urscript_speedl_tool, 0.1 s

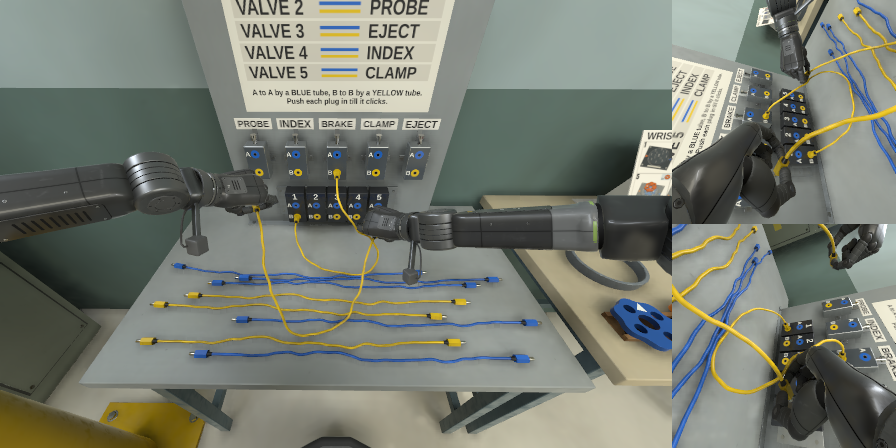R 109 457 478, 10 79 61, -94 -13 32, 2, tips 19 35 106, 19 58 108, 7 46 62, -10 44 55, -22 42 51. L -183 344 446, -12 81 58, -92 13 -37, 2, tips 18 -34 106, 20 -59 107, 7 -45 62, -10 -43 56, -22 -42 50. Base. Head 0 38. Camera 562, 0 66 75, 100 0 0

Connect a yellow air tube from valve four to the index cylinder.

speedl(in_tool([-0.004, 0.083, 0.110, -0.31, 0.13, -0.37]), a=5) # right
rq_move(255) # right
set_thumb([0.000, 0.000, 0.000]) # right
set_index([0.000, 0.000, 0.000]) # right
set_middle([0.000, 0.000, 0.000]) # right
set_ring([0.000, 0.000, 0.000]) # right
set_little([0.000, 0.000, 0.000]) # right
speedl(in_tool([-0.024, -0.175, 0.049, 0.42, 0.06, 0.53]), a=5) # left
rq_move(255) # left
set_thumb([0.002, -0.030, -0.011]) # left
set_index([0.006, 0.021, -0.011]) # left
set_middle([0.000, 0.000, 0.000]) # left
set_ring([0.000, 0.000, 0.000]) # left
set_little([0.000, 0.000, 0.000]) # left
set_base([0.000, 0.000, 0.00])
set_head([0.00, 0.00])
